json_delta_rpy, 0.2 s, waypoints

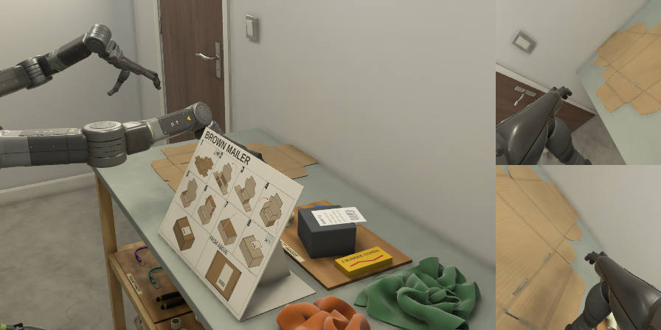R 730 -269 879, 0 -23 -97, 100 0 0, 96, tips 15 -36 106, 21 130 107, 4 130 108, -13 131 104, -30 124 85. L 600 212 1030, -1 11 -99, -100 0 1, 96, tips 15 36 106, 21 -130 107, 4 -130 108, -13 -131 105, -30 -123 85. Base. Camera 50 -1635 1571, 43 81 -39, 88 -47 -1

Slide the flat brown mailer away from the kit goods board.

{"right": {"position": {"x": 3.4, "y": -6.6, "z": -35.9}, "rotation": {"roll": 0.0, "pitch": -0.2, "yaw": 0.0}, "thumb": {"thumb_x": -0.3, "thumb_y": 0.3, "thumb_z": 0.2}, "index": {"index_x": -0.1, "index_y": 0.0, "index_z": 0.0}, "middle": {"middle_x": 0.1, "middle_y": 0.0, "middle_z": -0.1}, "ring": {"ring_x": 0.1, "ring_y": 0.4, "ring_z": 0.1}, "little": {"little_x": -0.4, "little_y": 0.8, "little_z": -1.3}}, "left": {"position": {"x": 38.3, "y": -26.6, "z": -38.3}, "rotation": {"roll": 2.0, "pitch": -0.4, "yaw": -0.3}, "thumb": {"thumb_x": -0.4, "thumb_y": -0.1, "thumb_z": 0.7}, "index": {"index_x": -0.1, "index_y": 0.0, "index_z": -0.1}, "middle": {"middle_x": 0.0, "middle_y": 0.0, "middle_z": -0.1}, "ring": {"ring_x": 0.1, "ring_y": -0.1, "ring_z": -0.1}, "little": {"little_x": -0.5, "little_y": -1.1, "little_z": -1.7}}}
